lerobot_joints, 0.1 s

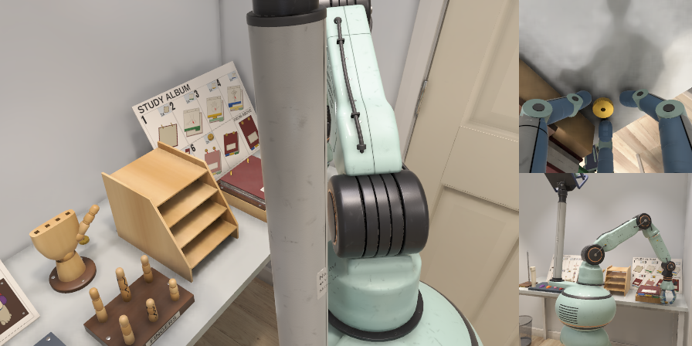R joints 44 47 98 13 29 94, 346 -364 765, 1 0 -100, -85 -53 -1, 40, tips 0 -28 146, 24 14 147, -24 14 146. Torso joints 264. Base. Camera -217 412 1482, 58 -57 -59, -69 -72 1
{"j1.pos": 43.6, "j2.pos": 47.2, "j3.pos": 98.2, "j4.pos": 12.7, "j5.pos": 28.8, "j6.pos": 93.9, "grip.pos": 28, "thumb_x.pos": 0.0, "thumb_y.pos": -27.8, "thumb_z.pos": 146.4, "index_x.pos": 23.8, "index_y.pos": 13.9, "index_z.pos": 146.5, "middle_x.pos": -24.1, "middle_y.pos": 14.0, "middle_z.pos": 146.4, "t1.pos": 264.1, "forward.pos": 0.0, "left.pos": 0.0, "turn_left.pos": 0.0}

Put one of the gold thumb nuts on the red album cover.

{"j1.pos": 43.6, "j2.pos": 47.3, "j3.pos": 98.2, "j4.pos": 12.9, "j5.pos": 28.8, "j6.pos": 93.7, "grip.pos": 21, "thumb_x.pos": 0.0, "thumb_y.pos": -22.8, "thumb_z.pos": 146.4, "index_x.pos": 19.8, "index_y.pos": 10.9, "index_z.pos": 146.5, "middle_x.pos": -20.2, "middle_y.pos": 12.0, "middle_z.pos": 146.4, "t1.pos": 264.0, "forward.pos": 0.0, "left.pos": 0.0, "turn_left.pos": 0.0}
